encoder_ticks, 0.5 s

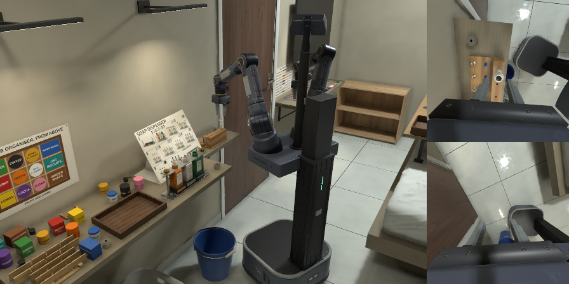R joints 34 15 8 95 -22 63 70, 402 -441 196, 0 0 -100, -100 -4 0, 55. L joints -39 39 -42 90 5 61 -68, 498 157 189, 0 0 -100, -94 -35 0, 39. Torso joints 580. Base. Camera -1305 1409 982, 76 -50 -41, -56 -83 -2
2433,2219,2141,3125,1795,2765,2848,55,1600,2490,1574,3070,2107,2741,1274,39,580,0,0,2048

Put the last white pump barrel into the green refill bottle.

2433,2219,2141,3125,1794,2765,2849,55,1621,2509,1589,3096,2116,2694,1266,39,580,0,0,2048
